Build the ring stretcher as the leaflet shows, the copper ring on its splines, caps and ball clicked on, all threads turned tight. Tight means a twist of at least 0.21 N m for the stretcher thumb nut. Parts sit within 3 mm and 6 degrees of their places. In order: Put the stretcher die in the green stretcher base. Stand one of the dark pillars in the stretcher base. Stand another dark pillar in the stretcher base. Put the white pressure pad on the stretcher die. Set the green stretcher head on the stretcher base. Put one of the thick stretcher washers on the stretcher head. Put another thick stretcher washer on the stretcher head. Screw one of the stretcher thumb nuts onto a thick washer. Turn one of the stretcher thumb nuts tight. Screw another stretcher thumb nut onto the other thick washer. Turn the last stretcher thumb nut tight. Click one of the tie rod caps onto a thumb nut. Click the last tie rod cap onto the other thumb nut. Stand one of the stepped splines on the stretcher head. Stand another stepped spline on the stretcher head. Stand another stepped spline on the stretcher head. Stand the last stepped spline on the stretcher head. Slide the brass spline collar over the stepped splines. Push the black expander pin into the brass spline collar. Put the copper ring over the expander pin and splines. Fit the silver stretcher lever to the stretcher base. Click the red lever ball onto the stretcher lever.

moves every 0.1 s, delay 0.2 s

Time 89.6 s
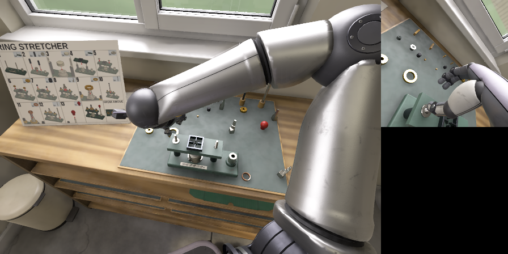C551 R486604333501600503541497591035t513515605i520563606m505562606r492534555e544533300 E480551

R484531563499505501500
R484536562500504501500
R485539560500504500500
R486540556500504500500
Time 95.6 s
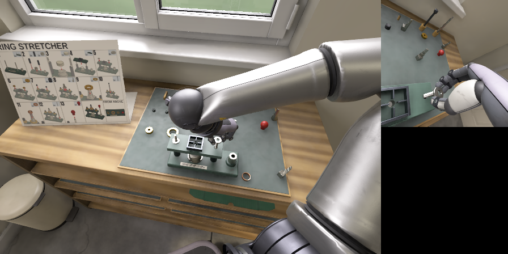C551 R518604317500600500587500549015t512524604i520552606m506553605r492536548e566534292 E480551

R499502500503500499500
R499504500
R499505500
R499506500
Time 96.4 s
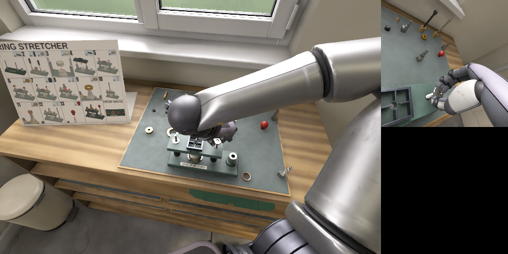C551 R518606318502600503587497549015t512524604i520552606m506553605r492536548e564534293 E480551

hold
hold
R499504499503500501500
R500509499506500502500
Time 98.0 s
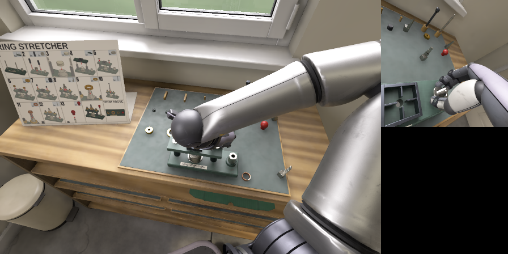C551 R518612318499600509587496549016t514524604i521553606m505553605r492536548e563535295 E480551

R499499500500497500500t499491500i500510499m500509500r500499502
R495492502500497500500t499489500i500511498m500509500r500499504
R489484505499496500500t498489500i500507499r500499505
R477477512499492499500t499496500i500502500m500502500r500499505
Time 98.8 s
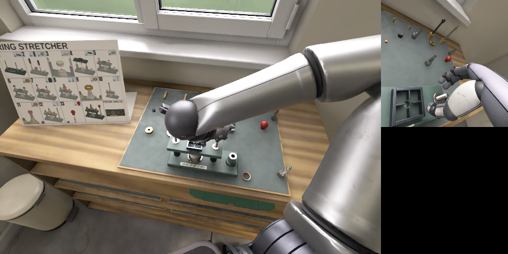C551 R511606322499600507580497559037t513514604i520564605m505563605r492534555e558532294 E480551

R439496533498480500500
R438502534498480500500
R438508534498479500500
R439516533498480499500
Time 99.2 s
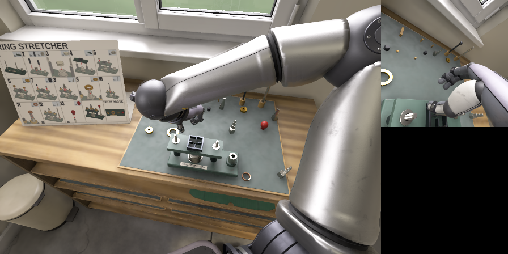C551 R495603331499600504569498572035t513516605i520563606m505563605r492534555e548531298 E480551

R441524532499480499500
R446533529499482499500
R452541526499484500500
R462548521499487500500
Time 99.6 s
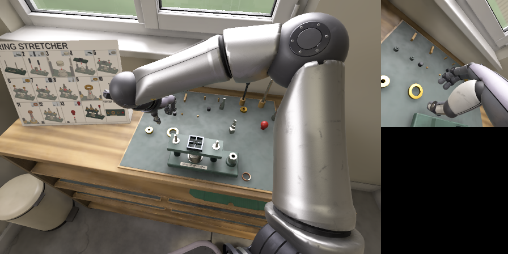C551 R476606342499600501552499586035t513516605i520563606m505563605r492534555e533536303 E480551

R471552516500490500500
R482548510
R490540505
R496526501
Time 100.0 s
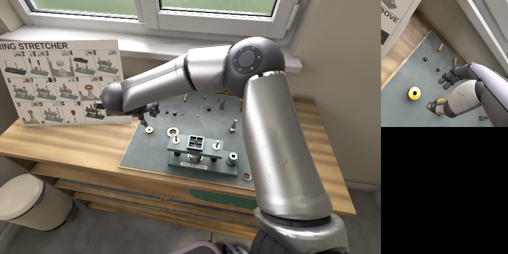C551 R463620349500600500538500593035t513516605i520563606m505563605r492534555e521546308 E480551

R499513500500499500500
hold
hold
hold
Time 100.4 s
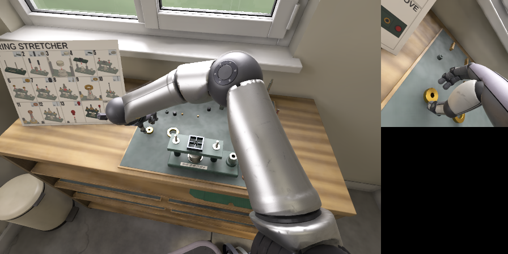C551 R461631350500600500535500594035t513516605i520563606m505563605r492534555e517551310 E480551

Rt500497500i500503500m501503501
hold
Rm500502500
hold
R500500499
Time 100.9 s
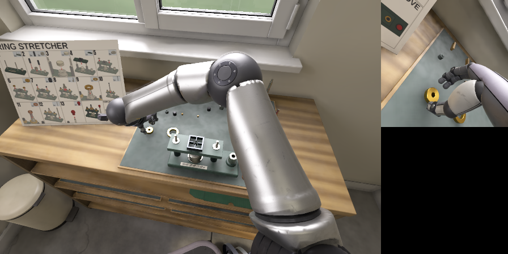C551 R461631351500600500535500594038t513514605i520565606m505565606r492534555e517552310 E480551

R500504499
R500509499
R500512499
R500512499
R500509499
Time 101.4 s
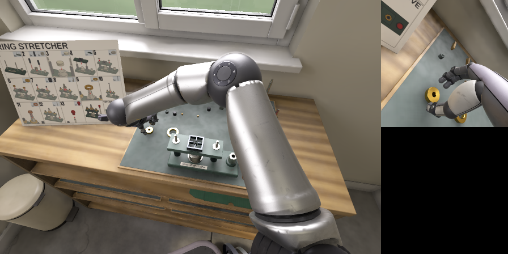C551 R461632351500600500535500594040t513513605i520566606m505565605r492534555e517552310 E480551

hold
hold
hold
hold
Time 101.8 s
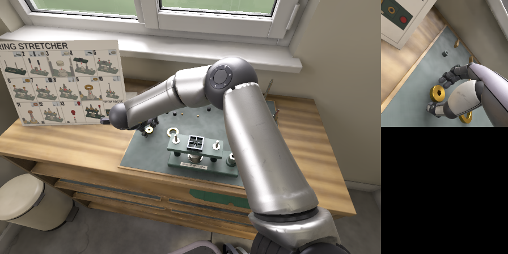C551 R461635350500600500535500594040t513513605i520566606m505565605r492534555e516554311 E480551

R500500499t500506500i500494500m500495500
hold
Rt500506500i500494500m500495500
R499500499t500506499i500494499m500495500
Rt500505499i500494499m500495500
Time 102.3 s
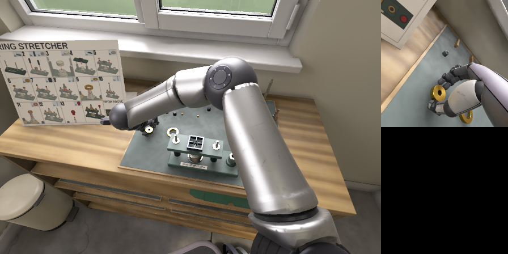C551 R461636351500600500535500594030t513518605i520560606m505560605r492534555e516554311 E480551

Rt500505500i500494500m500495500
Rt500499500i500501500m500495500
Rt500502500i500499500m500499500
Rt501507498i499497499m500498499r500500499
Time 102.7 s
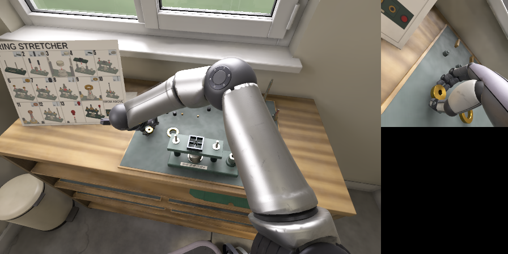C551 R461636351500600500535500594023t513520605i520556606m505556605r492534555e516554311 E480551

Rt501509498r500500497
Rt500506498i500498499m500499499
R500498499t500506499i500497499m500498499
R501488498501499500500r500500498
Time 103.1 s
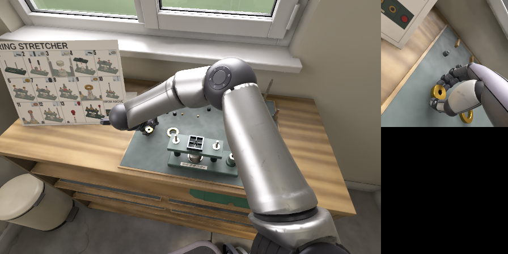C551 R461636350500600500535500594023t513521604i520557605m505556605r492534553e516554311 E480551

R503476497501498500500t500506499i499496499m500496499r500500498
R507461493500494500500r500500498
R512452487500490500500e533471493
R518448481500483500500m500497499r500501498
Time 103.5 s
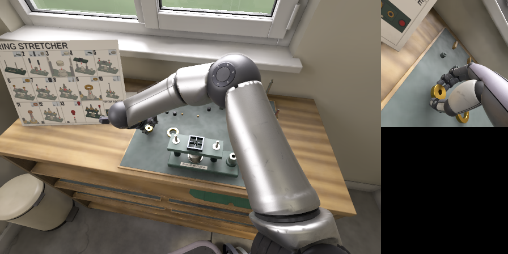C551 R461632350500600500534499594023t513521604i520557605m505556605r492534551e517552310 E480551

R524449475500478500500
R529454471500474500500t501508498i500496499
R531459468500472500500t501509498i500495499m500496498r500501499
R533465466500470500500t501510498r500501499
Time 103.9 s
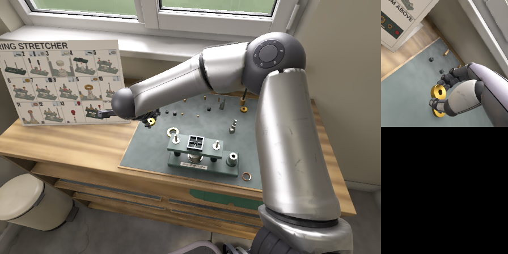C551 R467616345500600500516500599022t513521604i520557605m505556605r492535549e529543308 E480551

R534470465499469500500
R534476464499468500500i499495499m500496499r500501499
R533480465500469499500
R529486469500472499500
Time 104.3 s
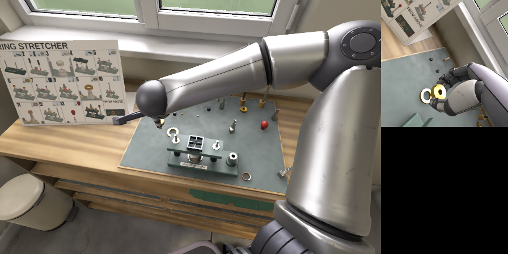C551 R477605334500600500484499599022t513522604i520557605m505556605r492536548e550537302 E480551

R523491475500477499500
R515498482499484500500
R509503489499491500500t500506498i499496499m500497499
R504505494
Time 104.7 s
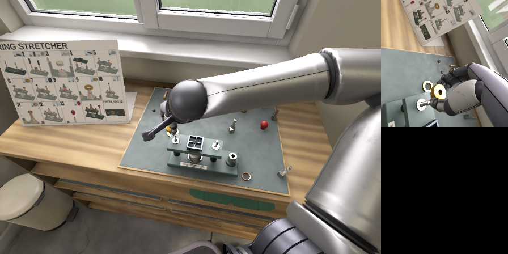C551 R487601325500600501454499589022t513522604i520557605m505556605r492536547e571542294 E480551

hold
hold
hold
hold
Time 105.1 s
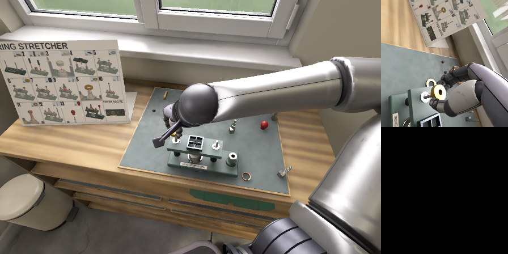C551 R488602323500600500451500587022t513522604i520557605m505556605r492536547e574543293 E480551

R499500500501500500500
R499502500502500500500
R500504500
R500506500
R500506500
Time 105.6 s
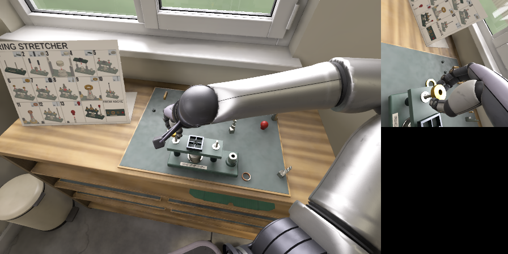C551 R488603323500600501451499587022t513522604i520557605m505556605r492536547e574543294 E480551

R499506499
hold
R499502499
hold
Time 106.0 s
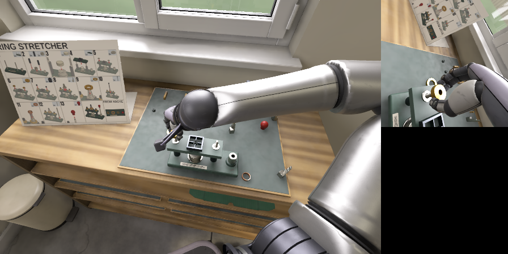C551 R488605323500600502451498587022t513522604i520557605m505556605r492536547e574544294 E480551

hold
R499505500
R499510500499500500500t500507499m500496499
R499513500
R499513500499503500500
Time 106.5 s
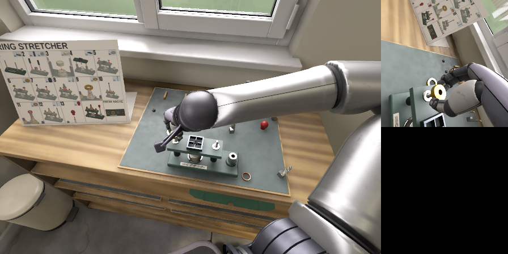C551 R488606323500600502451498587022t513522604i520557605m505556605r492536547e573544294 E480551

R499509499499522500500e480492509
R499505499499544500500e459480513
R499502500500561500500e441472514
R499501500501570499500t501509498i500496499
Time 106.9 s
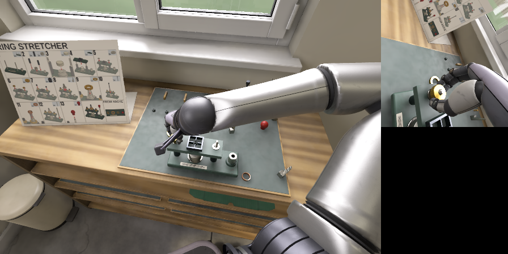C551 R488610324500600500456500590022t513521604i520557605m505556605r492536547e571544296 E480551

R499501500501573499500t501510497i500495499m500496498
R499500500501574499500t502512497m500495498
R499501500501575499500
R499500499501575499500
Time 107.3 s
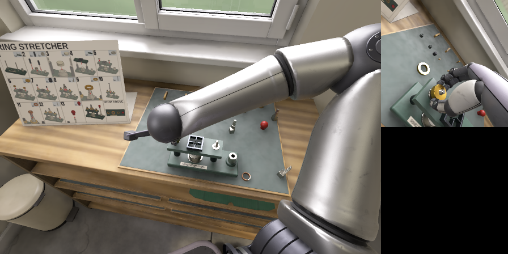C551 R488610324500600499523501597022t512521604i520556605m505555605r492536547e553536301 E480551

R499500499501575499500
R499500500501575499500
R499500500500574499500
R499500500500574500500t504512497
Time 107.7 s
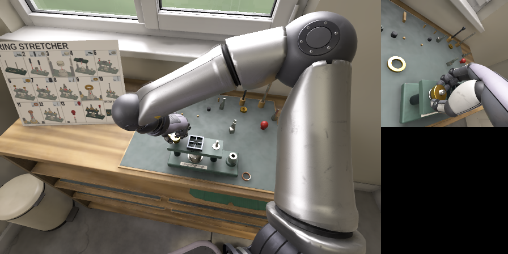C551 R488610324499600500586501551022t511521604i520555605m505555605r492536547e536535303 E480551

R499501500500574500500
R499500500500575500500
R500500500500575500500
R500500500500575500500
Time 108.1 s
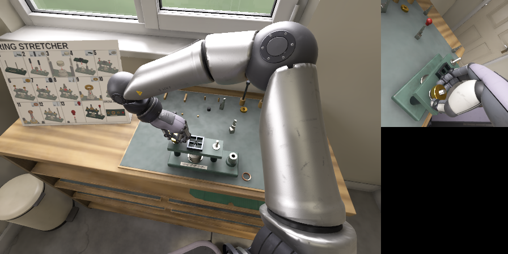C551 R488610323499600500596501474022t511522604i520556605m505556605r492536547e529539305 E480551

R500500500500575500500e531511507
R500501500499575500500e547519509
R500501500499575501500e562529509
R500500500499575501500e570533504
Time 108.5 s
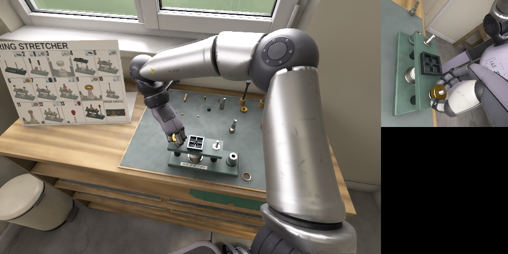C551 R488610323500600501548501412022t512522604i520556605m505556605r492536547e534542307 E480551

R501500500499576501500
R501500500499576501500e565514484
R500500500499576501500t504511498i499495499
R500500499499575501500
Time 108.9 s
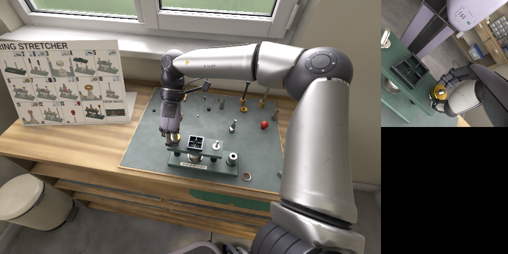C551 R488610323500600501470501405021t512522604i520556605m505556605r492536547e553549309 E480551

R500500499500575501500
R500500499500571502500
R500500499500552502500
R500500498500530503500
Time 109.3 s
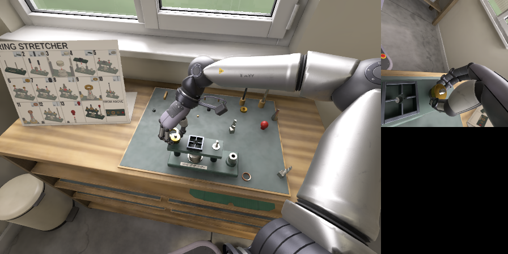C551 R488610324502600501410502456021t513522604i520557605m505556605r492536547e569548300 E480551

hold
hold
hold
hold
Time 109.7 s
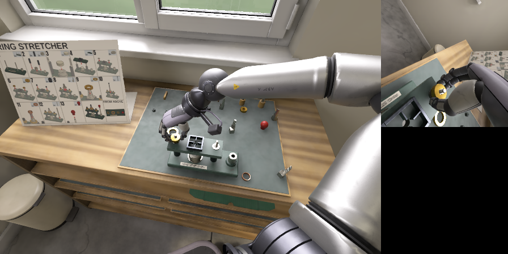C551 R488610324500600500400500499022t513522604i520557605m505556605r492536547e573543293 E480551

Rt502508498i499495499m500496499
R499501499500499500500t501503500i500498500m500499500
R499501499500498500500t500499500i500501500m500501500
R499501499500494499500t500498500i500502500m500502500
R499500499500475499500t500497500i500504500m500503500
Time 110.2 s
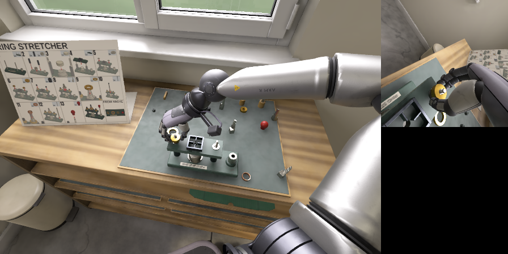C551 R488610324500600500400500500023t513521604i520557606m505556605r492536547e574543293 E480551

R499499500500454499500m500503500
R499499500499437500500
R499499500499429501500r500499504
R498499499499426501500t500499500m500501500r500498505
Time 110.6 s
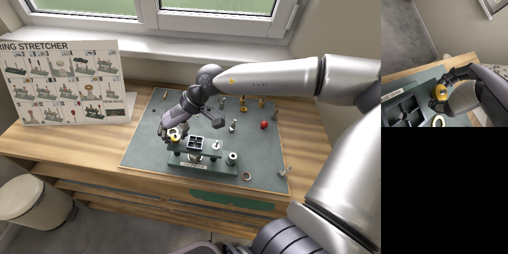C551 R488611324502600501404502472029t513519605i520561606m505560605r492536547e572546297 E480551

R498498499499425501500r500498506
R499498498499424501500r500499504
R499498498499424500500r500499503
R499499499499424500500
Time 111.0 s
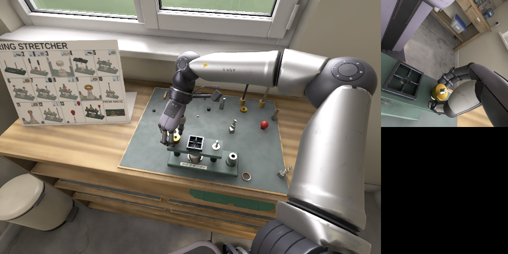C551 R488610324501600501453501412031t513518605i520561606m505561605r492534553e560552307 E480551

R499499499499425499500r500500501
R499499499499425499500
R499498499500425499500e461481494
R499498499500425499500e464465484
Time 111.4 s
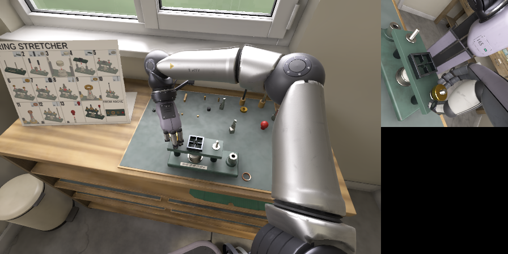C551 R488610323499600500533501406031t513518605i520561606m505561605r492534555e544553312 E480551

R500498499500425499500e469456477
R500498499500425499500e478455473
R501498499500425499500
R501498499500425499500
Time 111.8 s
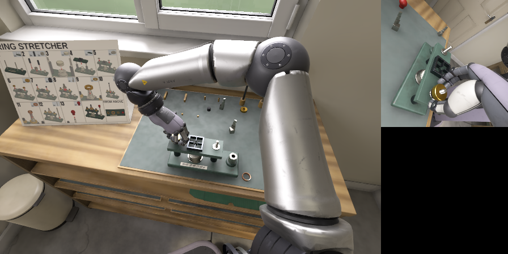C551 R488610323499600500591501460031t513518605i520561606m505561605r492534555e532545309 E480551

R501499499500425499500
R500499499500425499500
R499499499500424499500
R499499499500424500500
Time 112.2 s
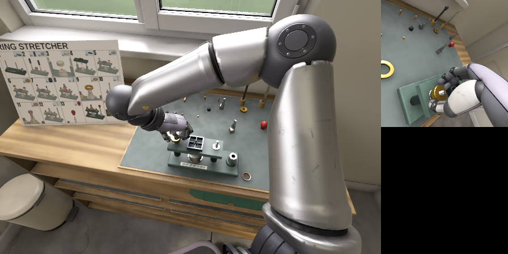C551 R488610324500600500592500539031t513518605i520561606m505561605r492534555e532536303 E480551

R499499498500425500500
R499499498500425500500
R499499498500425500500
R499499498501425500500
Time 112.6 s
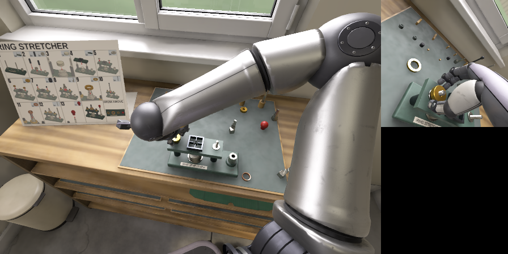C551 R488610324500600499524501597031t513518605i520561606m505561605r492534555e552535300 E480551

R499499499501425500500
R500499499501429500500
R499499500501433501500
R499498501502447502500
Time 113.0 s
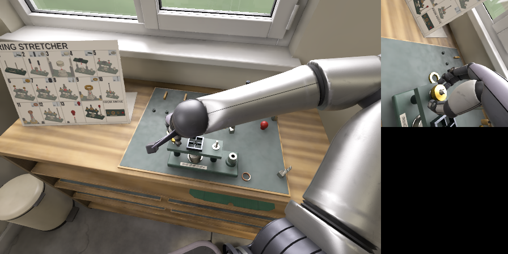C551 R488610323501600499455502589031t513518605i520561606m505561605r492534555e568543297 E480551

R499498501502466502500
hold
R499499500
hold
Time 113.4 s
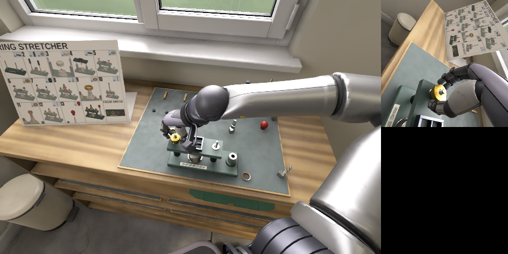C551 R488610323500600500415500553031t513518605i520561606m505561605r492534555e579551294 E480551

hold
hold
Rt500505500i500494500m500495500
R499500499500501499500
R499500499500502499500t500505500i499494500m500495500
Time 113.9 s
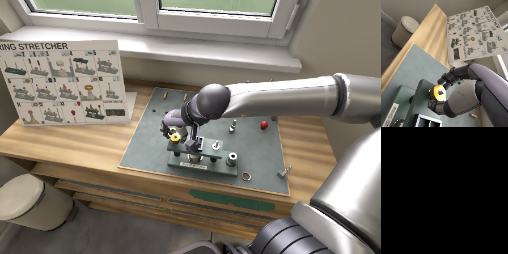C551 R488610324499600501414499551031t513518605i520561606m505561605r492534555e580552294 E480551

R499500499500503500500t499500500i499496500m500495500
Rt500502499i499497499m500499499
R500500499500505500500t501507499i500496499m500498499
R500500499500521500500t501512497i500494498m500497498r500500497
